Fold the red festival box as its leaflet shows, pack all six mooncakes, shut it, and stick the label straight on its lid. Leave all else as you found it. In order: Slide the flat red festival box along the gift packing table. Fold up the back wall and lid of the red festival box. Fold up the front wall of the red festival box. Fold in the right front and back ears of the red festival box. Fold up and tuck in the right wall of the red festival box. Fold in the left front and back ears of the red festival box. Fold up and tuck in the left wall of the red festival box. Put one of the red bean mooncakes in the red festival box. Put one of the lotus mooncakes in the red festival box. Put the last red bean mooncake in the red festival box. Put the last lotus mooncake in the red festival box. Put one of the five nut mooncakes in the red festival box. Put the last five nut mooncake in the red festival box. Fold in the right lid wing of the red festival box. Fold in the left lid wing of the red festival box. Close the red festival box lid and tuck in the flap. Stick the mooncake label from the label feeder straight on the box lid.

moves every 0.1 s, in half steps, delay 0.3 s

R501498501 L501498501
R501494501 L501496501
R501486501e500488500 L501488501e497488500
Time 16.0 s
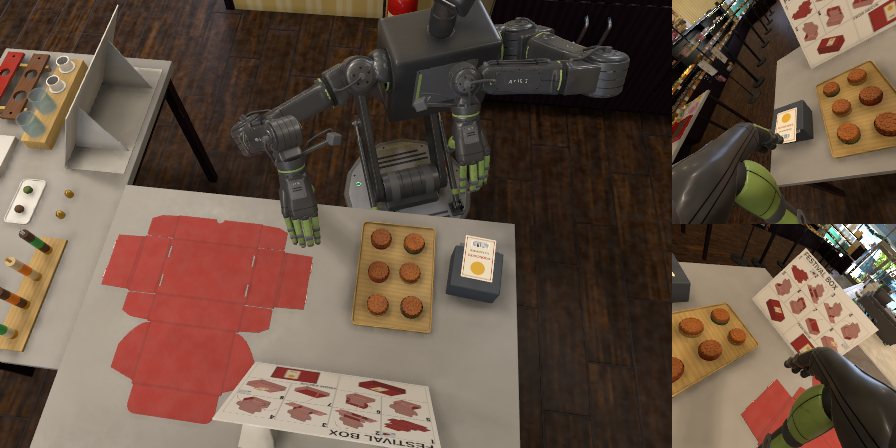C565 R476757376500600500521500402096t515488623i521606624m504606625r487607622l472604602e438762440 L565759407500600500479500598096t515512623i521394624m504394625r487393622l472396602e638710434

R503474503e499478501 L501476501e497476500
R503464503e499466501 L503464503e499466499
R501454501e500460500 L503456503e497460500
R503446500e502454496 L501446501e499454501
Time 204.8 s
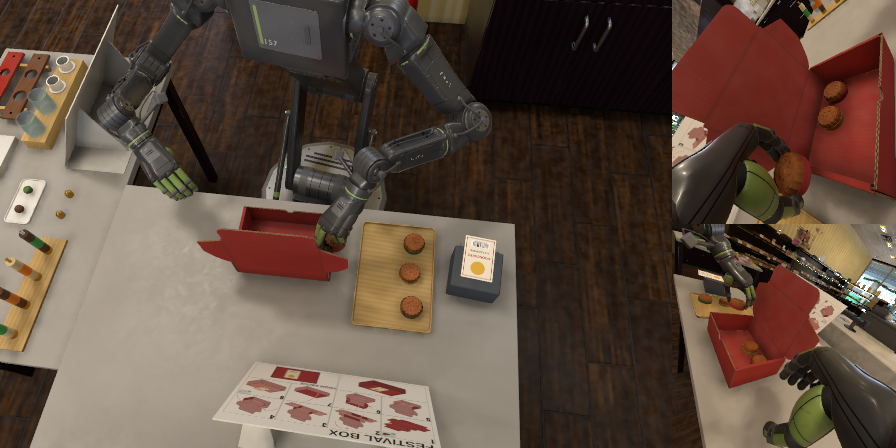C565 R397765409530595493552477418057t515511624i521583625m504583625r488583621l473585609e364757498 L489780373505597477579510561050t515484624i524419625m506419625r490458556l478458551e571750433

L483522494494504501500
hold
hold
L502498503
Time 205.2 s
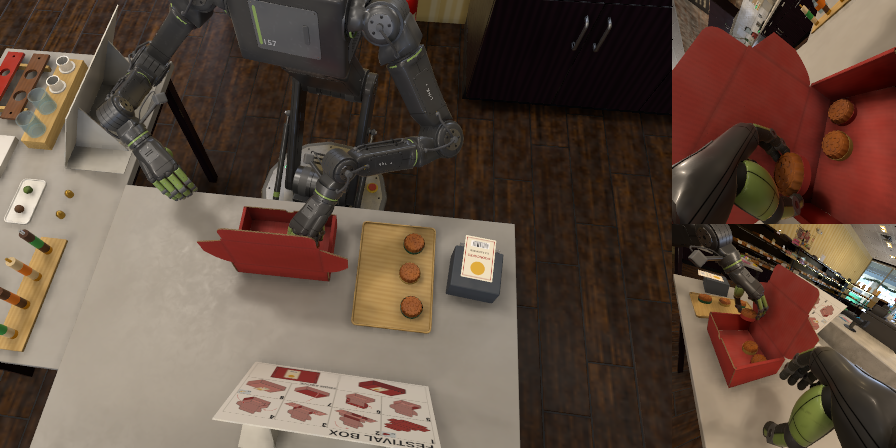C565 R397765409531595493552477418057t515511624i521583625m504583625r488583621l473585609e364757498 L474782369505595469579515559050t515484624i524419625m506419625r490458556l478458551e558758429

L501504502
L500530500
L503560501
L503574501
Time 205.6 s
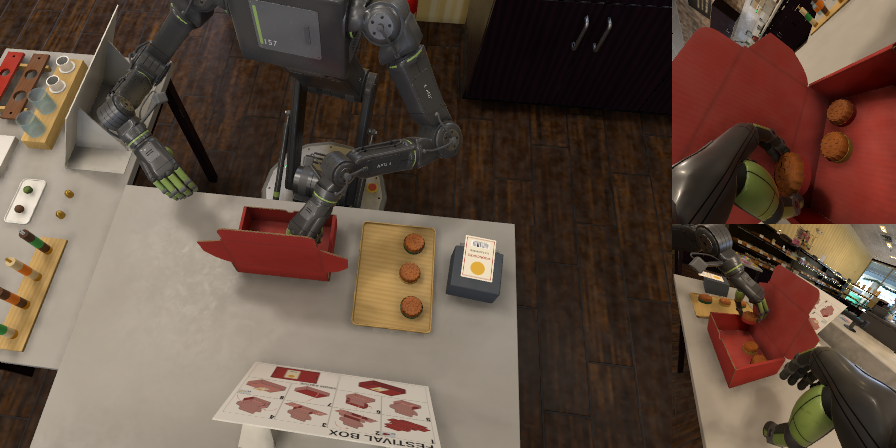C565 R397765409531595493552477418057t515511624i521583625m504583625r488583621l473585609e364757498 L473783369505594467580516558050t515484624i524419625m506419625r490458556l478458551e557759430

L501572502
L501560502499500503500
L503546501t501486498i499507500m500507499r500499500
L501524502t501487498i499506500m500506499
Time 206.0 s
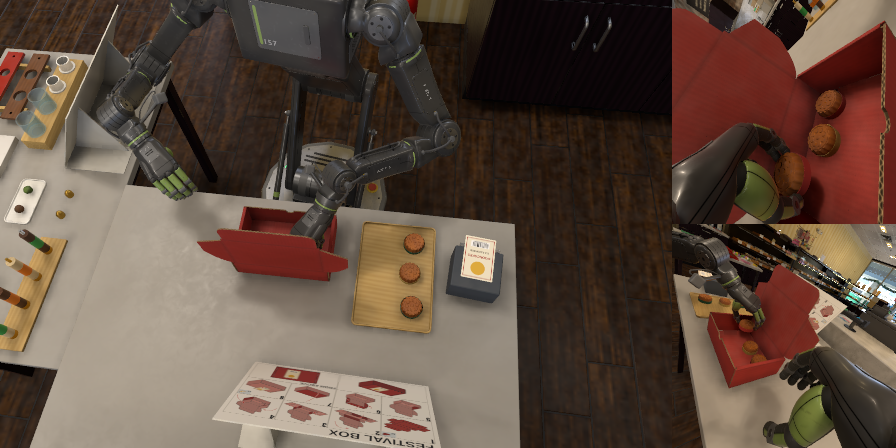C565 R397765409531595493552477418057t515511624i521583625m504583625r488583621l473585609e364757498 L473794369505594467580516558050t515484624i524419625m506419625r490458556l478458551e557761434

L501506502t501491499i500504500m500504499
Lt500497500i500502500m500502500
Lt500501500i500499500m500499500r500501500
Lt500503500i500497500m500497500
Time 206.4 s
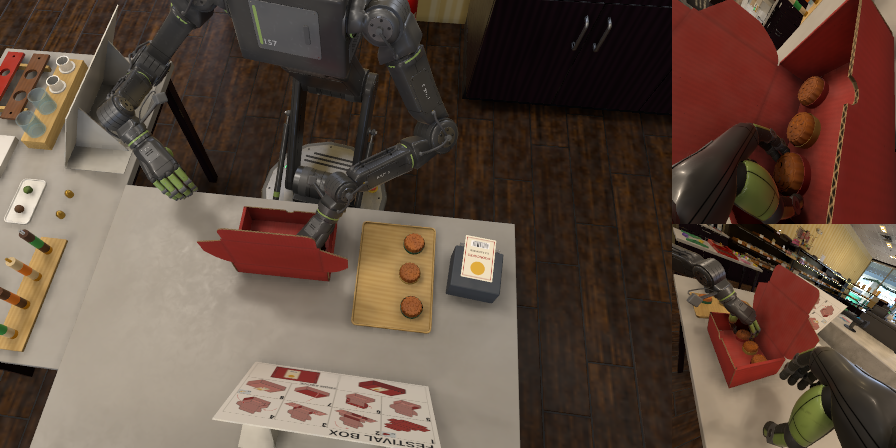C565 R397765409531595493552477418057t515511624i521583625m504583625r488583621l473585609e364757498 L474805369504594467580517558050t515484624i523419626m506419625r490457556l478458551e557764437

Lm500498500
hold
Lt500504500i500498500m500498500
Lt500505500m500499500
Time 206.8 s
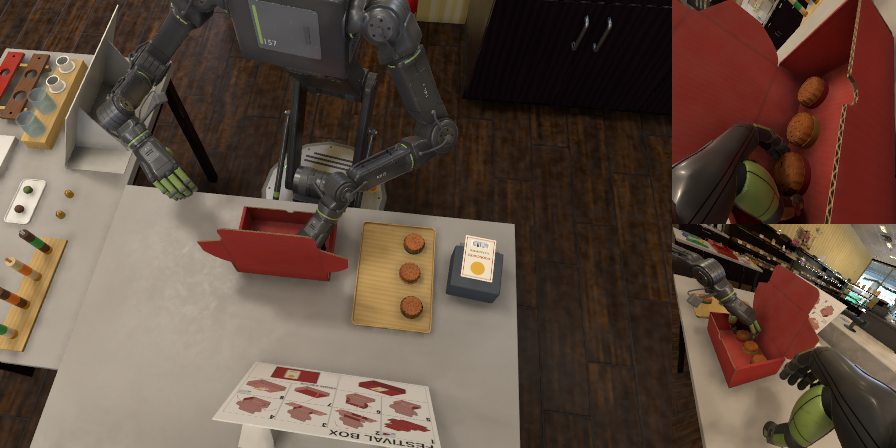C565 R397765409531595493552477418057t515511624i521583625m504583625r488583621l473585609e364757498 L473805369504594467580517558054t515486624i524417626m506417625r490458556l478458551e557764437

Lt501505500i500500499
Lt501505500i500501500
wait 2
L501468502
L501436502t501510500i500495500m500495500r500500502l500501501
L503410501500500500500i500493500m500493500r500501504l500502504
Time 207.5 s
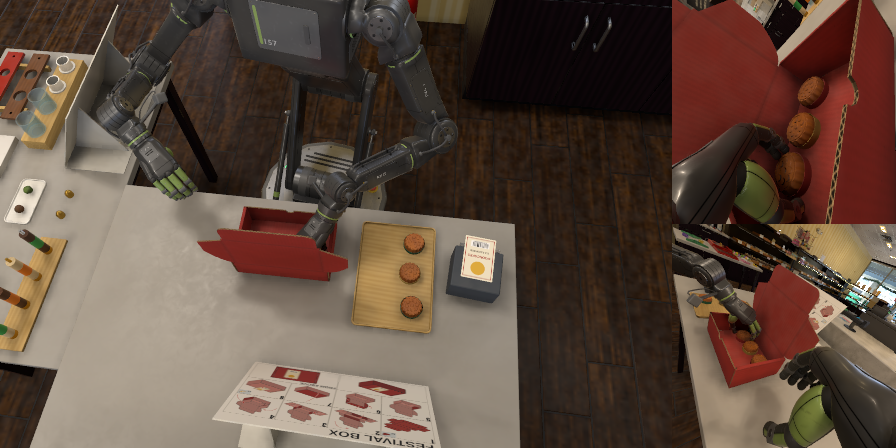C565 R397765409531595493552477418057t515511624i521583625m504583625r488583621l473585609e364757498 L473804369504594467580517558059t515489624i524415625m506415625r490458556l478458551e557764437

L509408504503500501500t500505500l501503504
L537426508513506506500m500497500r500501506l501501505
L571452514524514514500
L594478514531516517500r500500504l500500503
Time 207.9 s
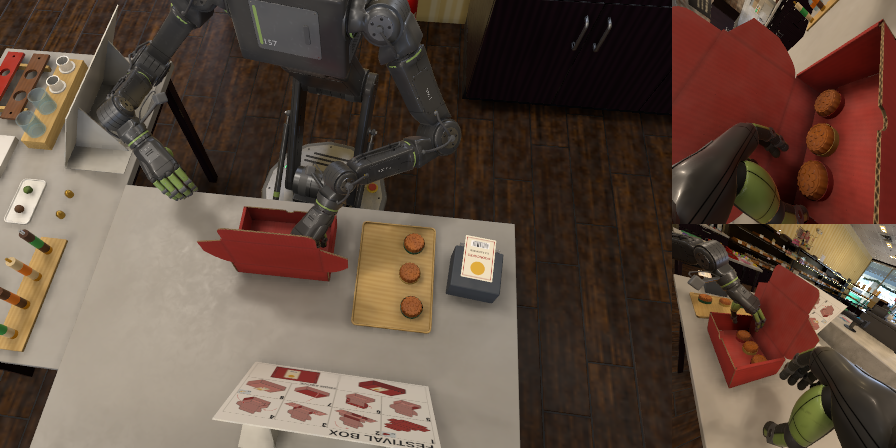C565 R397765409531595493552477418057t515511624i521583625m504583625r488583621l473585609e364757498 L474790369504594467580517558074t515498624i524409626m506410625r490459559l478460553e558761434

L603498509534516519500
L606508496535512521500r500500502l500500502
L603510479534506519500e549446516
L598512466533502518500
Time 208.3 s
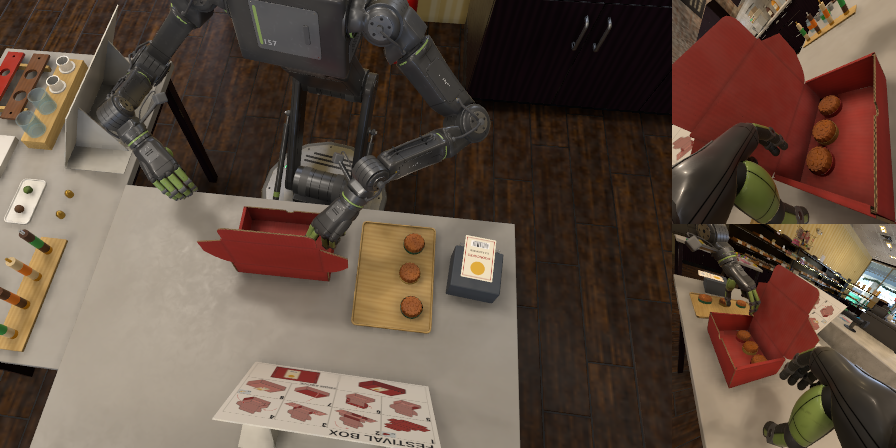C565 R397765409531595493552477418057t515511624i521583625m504583625r488583621l473585609e364757498 L488782372493599485583515553075t515499624i524408626m506408625r490460564l479461558e573749432

L596512458532500516500
L595506456526500513500
L593498462518500508500
L592488467510498501500
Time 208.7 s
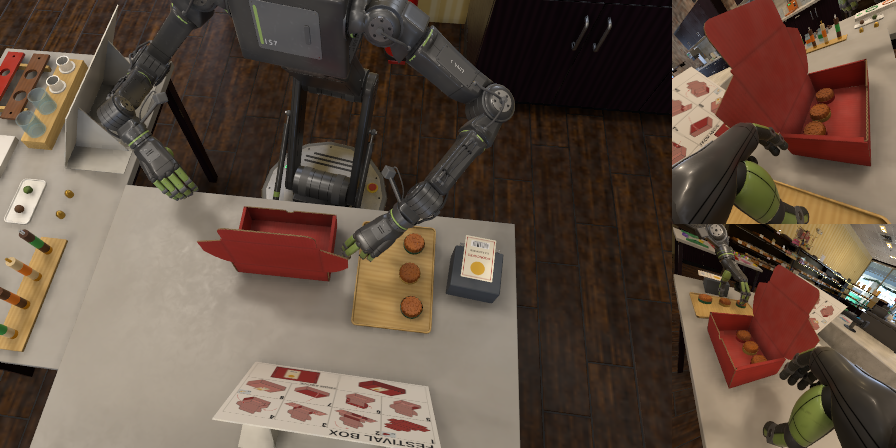C565 R397765409531595493552477418057t515511624i521583625m504583625r488583621l473585609e364757498 L510785368479597510584513553075t515499624i524408626m506408625r490460566l478460559e584737435

L589486473501498495500
L564508483
L536532490498500497500
L514528496
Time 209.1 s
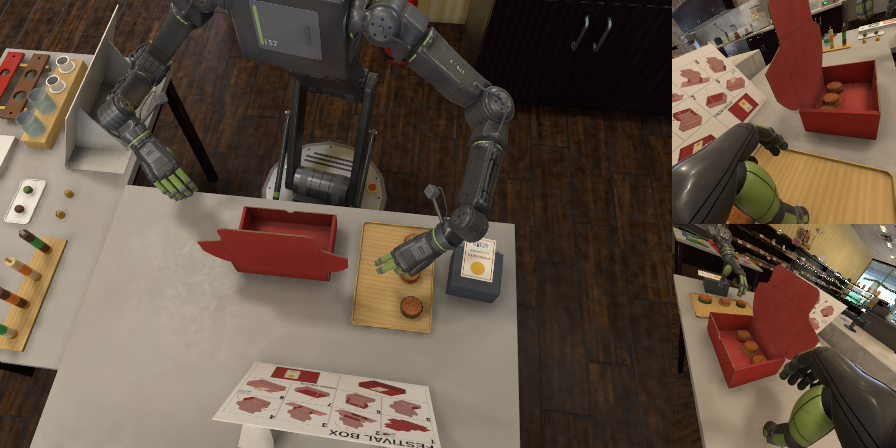C565 R397765409531595493552477418057t515511624i521583625m504583625r488583621l473585609e364757498 L530785360474594521583510555075t515499624i524408626m506408625r490460566l478460559e583736433

L503508501
hold
L499496503499498498500
hold
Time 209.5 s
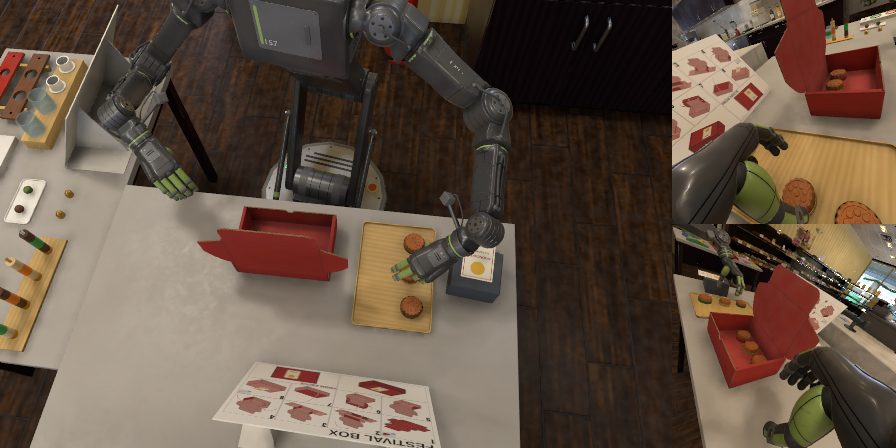C565 R397765409530595493552477418057t515511624i521583625m504583625r488583621l473585609e364757498 L537789358476595520583509555075t515499624i524408626m506408625r490460566l478460559e582736432

L499498503
L499502503
L499520503
L499540503
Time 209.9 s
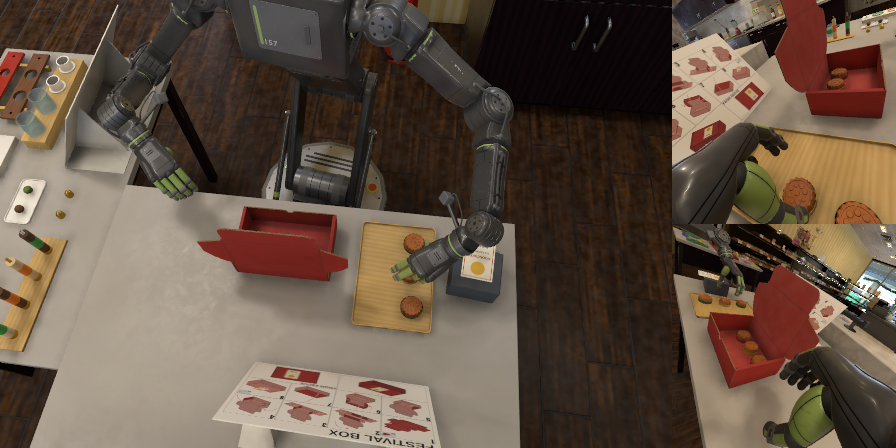C565 R397765409530595493552477418057t515511624i521583625m504583625r488583621l473585609e364757498 L537789358476595520582509556075t515499624i524408626m506408625r490460566l478460559e583736432

L499550503500502500500
L499548503
L499542503
L499534503
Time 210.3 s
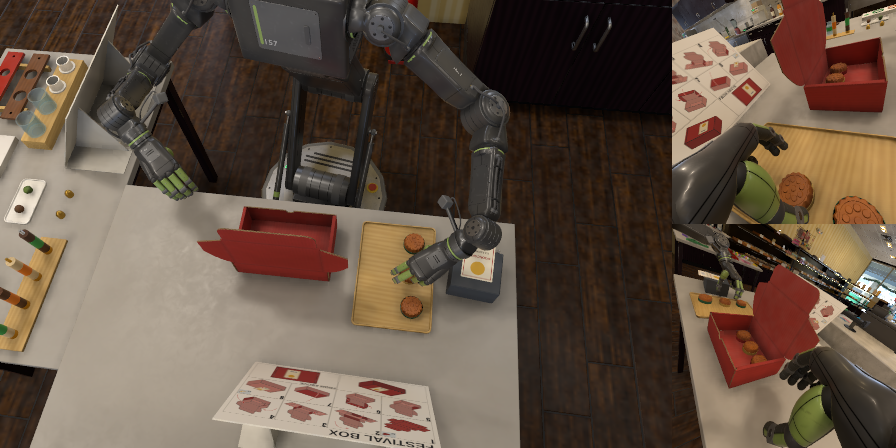C565 R397765409530595493552477418057t515511624i521583625m504583625r488583621l473585609e364757498 L537796359476595520583509556075t515499624i524408626m506408625r490460566l478460559e581738432

L498520501
hold
hold
L499496503t500499500
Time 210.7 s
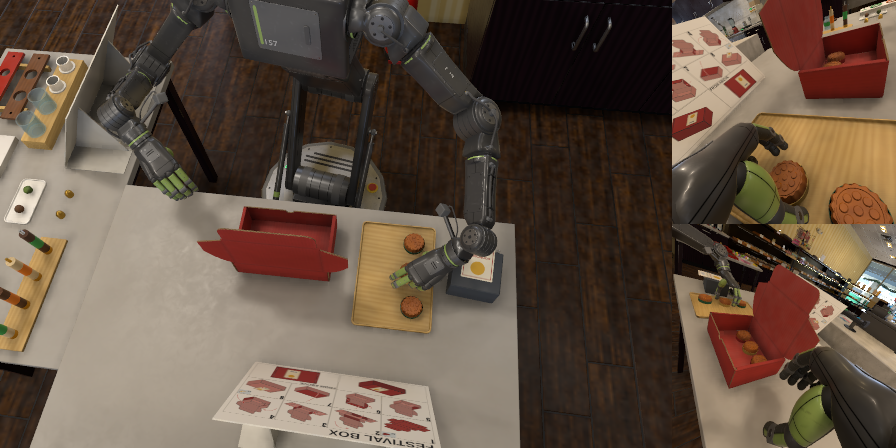C565 R397765409530595493552477418057t515511624i521583625m504583625r488583621l473585609e364757498 L537805359477595521583509555075t515499624i524408626m506408625r490460566l478460559e577743431

Lt500494500i500502500m500502500
Lt500497500i500503500m500503500
Lt500494500m500503500
Lt500497500i500504500m500504500
Lt500496500i500501500m500502500
Lt500491500i500504500m500504500r500500498l501500498
Lt500498500i500501500m500501500r499500500l500501500
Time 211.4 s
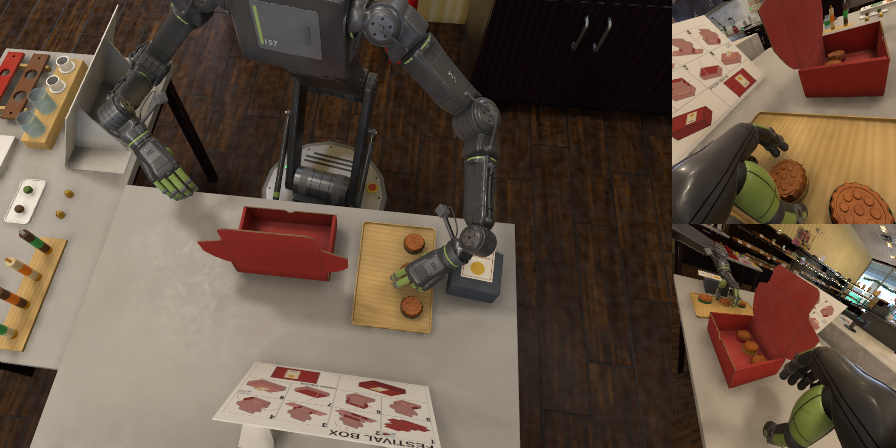C565 R397765409530595493552477418057t515511624i521583625m504583625r488583621l473585609e364757498 L537805359477595520583509555067t515493624i524411626m506411625r490460566l478460559e577743431

Lt500499500i500504500m500504500r500500501
Lt500498500i500502500r500500501l500500501
Li500504500m500504500
Li500505500m500504500
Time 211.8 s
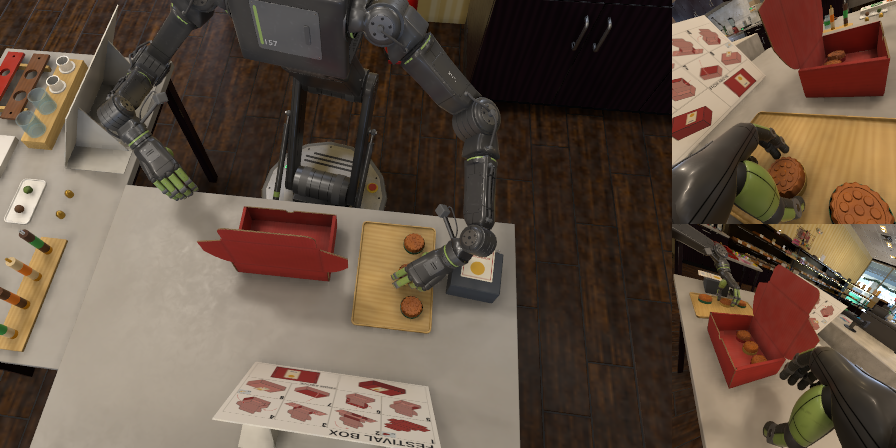C565 R397765409530595493552477418057t515511624i521583625m504583625r488583621l473585609e364757498 L537805359477595520583509555059t515488624i524414626m506415625r490460566l478461559e577743431

Lt500496500i500502500m500502500
Lt500491499i500503500m500504499r500500497l500500498
Lt500486498i499504499m500506498l501500497
Lm500507498r500500497
Lt500486498i499507499m500510498r500500497l501499498
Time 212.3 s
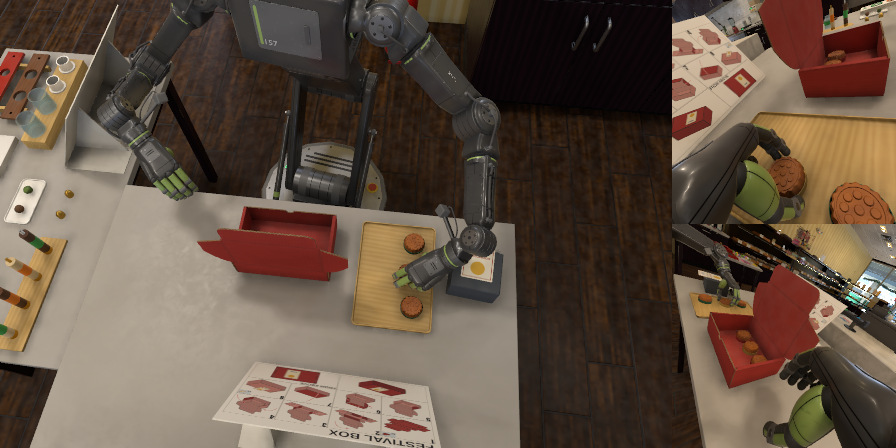C565 R397765409530595493552477418057t515511624i521583625m504583625r488583621l473585609e364757498 L537805359477595520583509555052t516486624i524419626m506418626r490460566l479461559e577743431

Lm500510499r500500497l500500498
Lr500500497l500500498
Li500506500r500500497l500500498
hold
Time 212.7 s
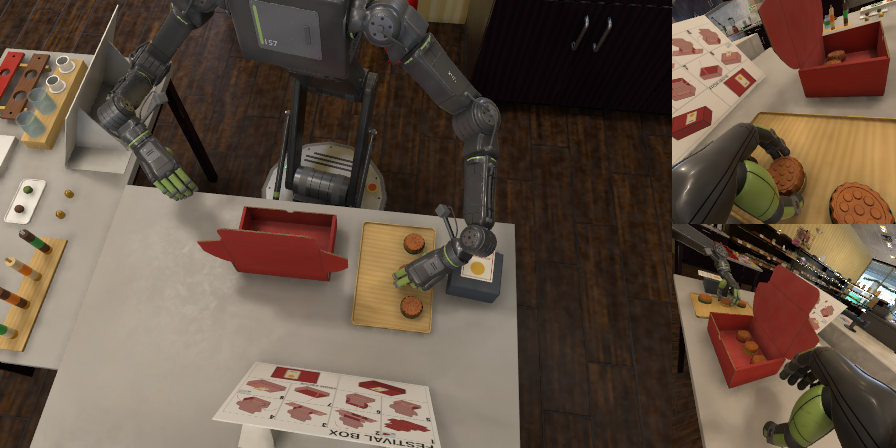C565 R397765409530595493552477418057t515511624i521583625m504583625r488583621l473585609e364757498 L537805359477595520583509555050t515484624i523420625m506419625r490460562l479460556e577743431

L499492503r500499497l500499498
L499468503
L496442505
L479430512r499499499l500499499e530464508
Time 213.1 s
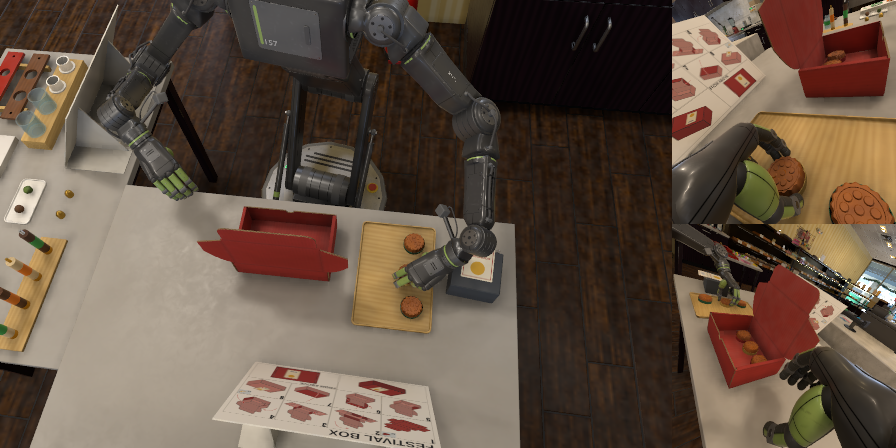C565 R397765409530595493552477418057t515511624i521583625m504583625r488583621l473585609e364757498 L537805359477595520583509555049t515484624i524421625m506419625r490460559l479460553e577743431

L458430523502498499500e529464511
L433444532
L415460541502498499500r500498499
L405470544502498499500
